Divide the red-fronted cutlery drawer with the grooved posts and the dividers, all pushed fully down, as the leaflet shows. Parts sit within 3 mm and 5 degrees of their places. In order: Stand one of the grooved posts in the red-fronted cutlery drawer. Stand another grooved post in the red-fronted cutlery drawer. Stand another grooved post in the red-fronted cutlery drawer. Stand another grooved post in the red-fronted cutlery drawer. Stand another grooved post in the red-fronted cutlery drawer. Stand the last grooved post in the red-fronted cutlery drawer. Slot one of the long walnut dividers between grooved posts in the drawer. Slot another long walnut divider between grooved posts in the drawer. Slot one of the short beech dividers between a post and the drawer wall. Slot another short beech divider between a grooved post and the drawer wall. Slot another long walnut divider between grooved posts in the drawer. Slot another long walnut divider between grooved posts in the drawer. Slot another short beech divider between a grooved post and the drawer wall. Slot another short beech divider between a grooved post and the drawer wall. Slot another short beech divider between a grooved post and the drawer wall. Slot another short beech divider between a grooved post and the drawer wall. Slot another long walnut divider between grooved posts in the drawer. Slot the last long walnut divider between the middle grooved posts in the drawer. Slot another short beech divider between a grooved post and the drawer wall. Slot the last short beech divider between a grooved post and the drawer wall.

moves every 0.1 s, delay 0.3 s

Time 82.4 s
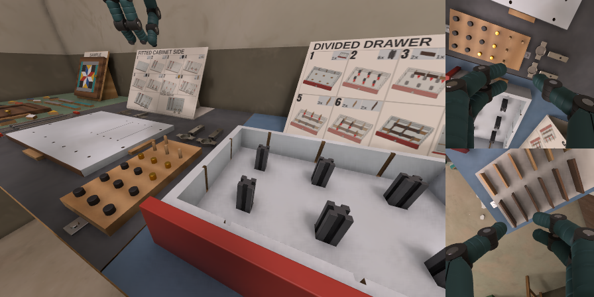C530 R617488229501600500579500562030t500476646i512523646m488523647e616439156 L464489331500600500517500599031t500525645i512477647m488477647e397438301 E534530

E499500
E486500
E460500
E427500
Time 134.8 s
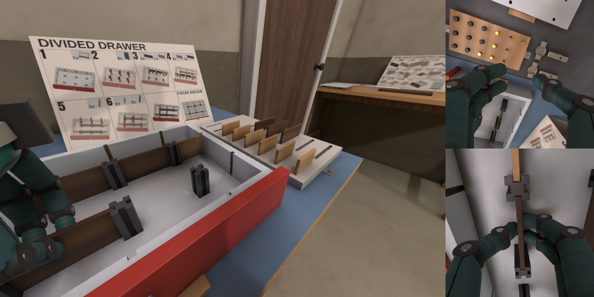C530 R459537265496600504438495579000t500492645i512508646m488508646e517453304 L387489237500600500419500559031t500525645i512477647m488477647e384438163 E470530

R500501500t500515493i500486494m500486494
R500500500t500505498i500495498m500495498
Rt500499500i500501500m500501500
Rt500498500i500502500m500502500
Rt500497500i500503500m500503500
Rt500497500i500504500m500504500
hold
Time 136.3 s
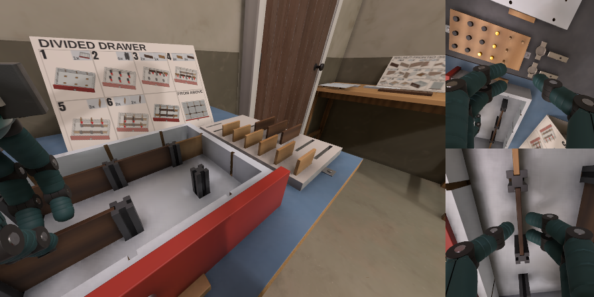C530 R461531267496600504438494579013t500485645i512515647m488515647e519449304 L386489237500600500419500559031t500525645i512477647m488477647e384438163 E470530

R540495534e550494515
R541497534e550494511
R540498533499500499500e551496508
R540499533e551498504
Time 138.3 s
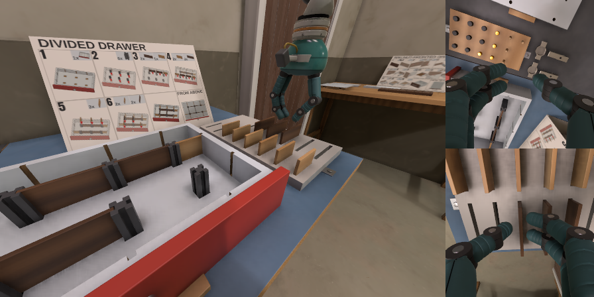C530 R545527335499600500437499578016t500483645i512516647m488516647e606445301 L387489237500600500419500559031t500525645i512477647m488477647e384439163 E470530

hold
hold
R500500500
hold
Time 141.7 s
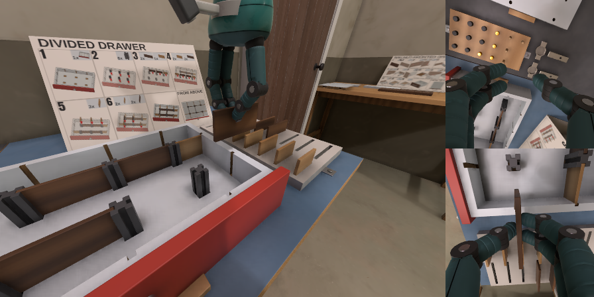C530 R504515302498600502437497578000t500490644i512507646m488507646e576439312 L386489237500600500419500559031t500525645i512477647m488477647e384438163 E470530

R470509475500500501500
R477512481
R486513489501500501500
R494511495
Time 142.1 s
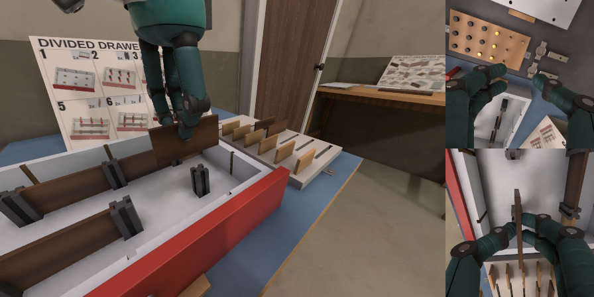C530 R487517288498600503437496578000t500490644i512507646m488507646e554439313 L387489237500600500419500559031t500525645i512477647m488477647e384438163 E470530

R499506498
hold
R500501500
hold
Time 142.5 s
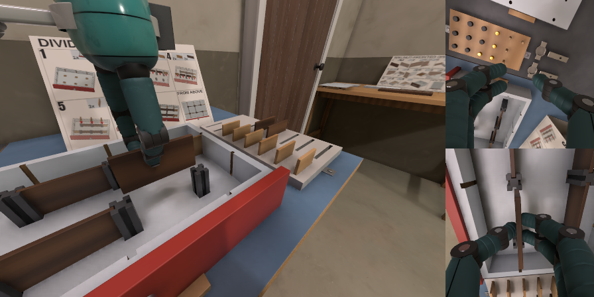C530 R480522283497600505438494578000t500490644i512507646m488507646e544442312 L387489237500600500419500559031t500525645i512477647m488477647e384438163 E470530

hold
R500501500500499500500
R501502500500499499500
R501503500e497498498
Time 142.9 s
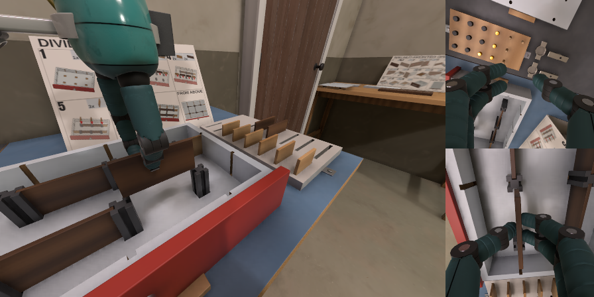C530 R480523283496600505437494578000t500490644i512507646m488507646e544442313 L386489237500600500419500559031t500525645i512477647m488477647e384438163 E470530

R500503500500499499500
R500502500
R500503499
R500502500
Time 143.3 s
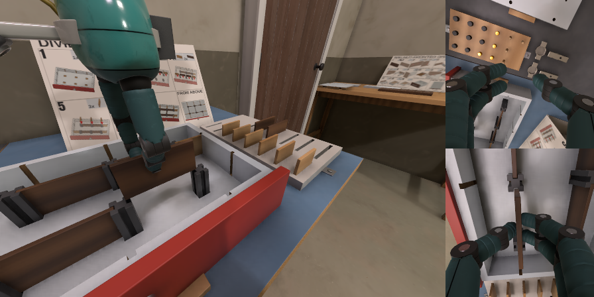C530 R480524283497600504437495577000t500490644i512507646m488507646e544442312 L387489237500600500419500559031t500525645i512477647m488477647e384438163 E470530

R500502500
R500502500
R500502500
hold
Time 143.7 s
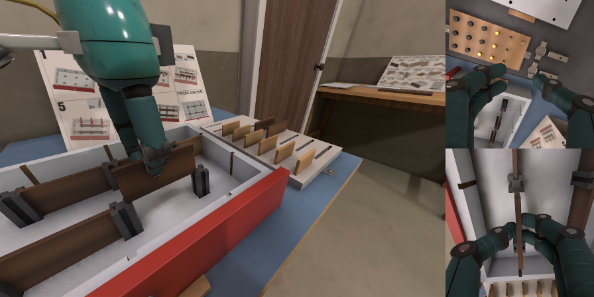C530 R480525282498600504436495577000t500490644i512507646m488507646e543443312 L387489237500600500419500559031t500525645i512477647m488477647e384439163 E470530

hold
R500501500
R500507500
R500514500
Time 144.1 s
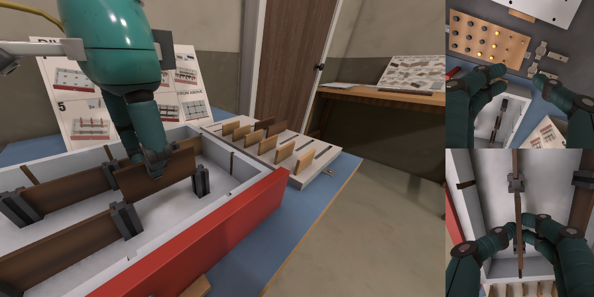C530 R480526282498600504436495577000t500490644i512507646m488507646e543443312 L387489237500600500419500559031t500525645i512477647m488477647e384439163 E470530

R500518500
R500519499
R500517499
R500514500
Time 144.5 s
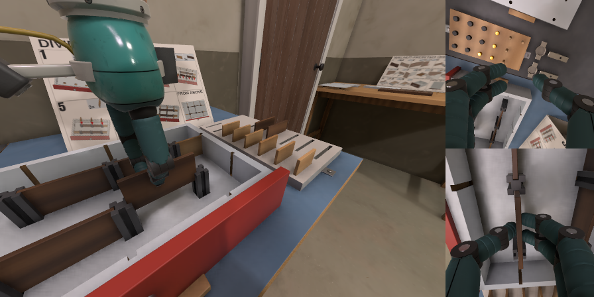C530 R480530283498600504436495577000t500490644i512507646m488507646e542445313 L386489237500600500419500559031t500525645i512477647m488477647e384439163 E470530

R500509500
R500505500
R500503500
R500503500
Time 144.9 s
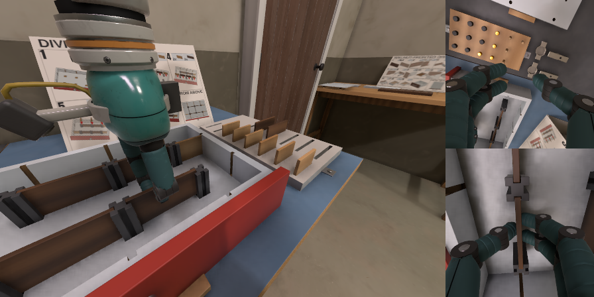C530 R480537282498600504436495577000t500490644i512507646m488507646e540450313 L387489237500600500419500559031t500525645i512477647m488477647e384439163 E470530

Rt500519490i500483492m500482491
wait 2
R501502500t500510496i500491496m500491496
R501501500t500501500i500499500m500499500
R500501500t500499500i500501500m500501500
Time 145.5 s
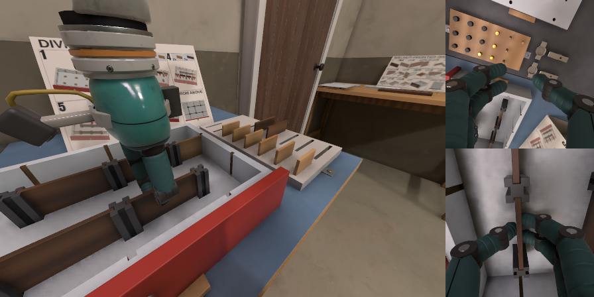C530 R480538282498600505436495577000t500490644i512507646m488507646e540451313 L386489237500600500419500559031t500525645i512477647m488477647e384439163 E470530

R500501500t500498500i500503500m500503500
Rt500497500i500504500m500504500
hold
Ri500503500m500503500
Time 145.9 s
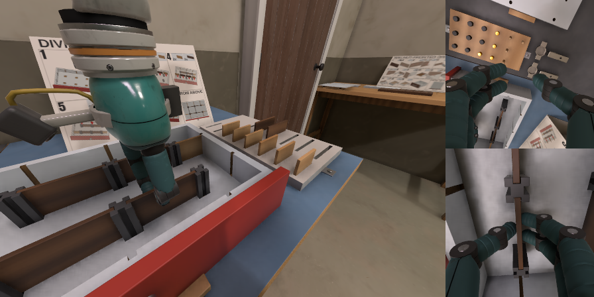C530 R480538282498600504436495577003t500489645i512509647m488508647e540451313 L386489237500600500419500559031t500525645i512477647m488477647e384439163 E470530

R500498500i500503500m500503500
R500490500t500499500m500503500
R502482501
R510479504t500499501
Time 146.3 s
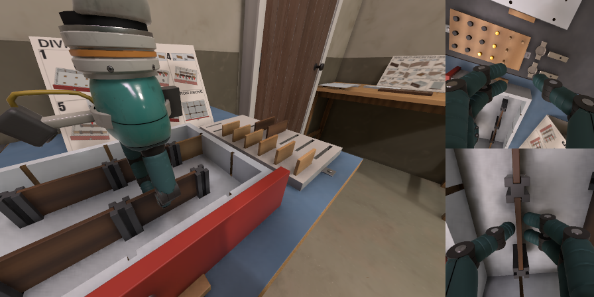C530 R480538282498600504436495577009t500486645i512513646m488512647e540451313 L387489237500600500419500559031t500525645i512477647m488477647e384439163 E470530

R520480507t500498501i500502500m500501500e524483501
R532484512499500499500m500501500e537485503
R542488516i500501500e549490503
R548493518499501499500t500499500e556494500
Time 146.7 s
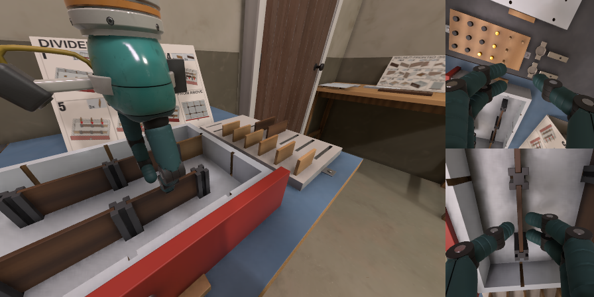C530 R483530284498600505436495577013t500485645i512515647m488515647e544447313 L386489237500600500419500559031t500525645i512477647m488477647e384439163 E470530

R549495519e558495496
R548497519499500499500e558497492
R548498518e557501488
R548498518499500499500e556498482
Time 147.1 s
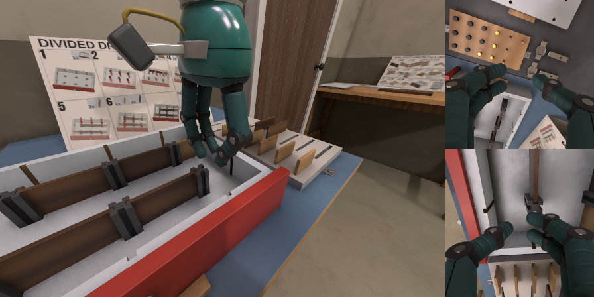C530 R499526289498600504436496577015t500483646i512516647m488516647e564442314 L387489237500600500419500559031t500525645i512477647m488477647e384438162 E470530

R549501518
R546502518
R544506516499501499500
R536509514
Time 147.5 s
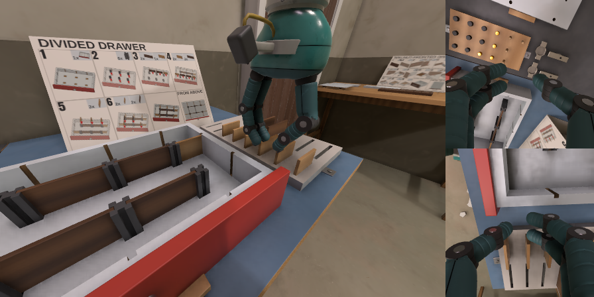C530 R523525298499600502436498577015t500483646i512516647m488516647e590441308 L387489237500600500419500559031t500525645i512477647m488477647e384439163 E470530

R527512511499500499500
R517513507
R508511503
R503506501
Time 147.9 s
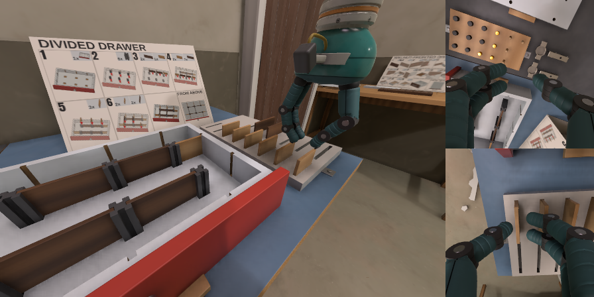C530 R540528305499600501437499578015t500483646i512516647m488516647e609443298 L387489237500600500419500559031t500525645i512477647m488477647e384439163 E470530

hold
hold
R499500500
hold
